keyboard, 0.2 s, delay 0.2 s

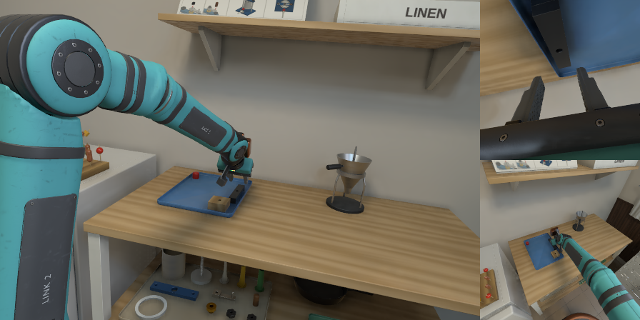R 26 361 1023, 17 71 68, -97 0 24, 44. Camera 439, 2 27 96, 100 -9 0

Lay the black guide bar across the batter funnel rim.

> f12 w3 x4
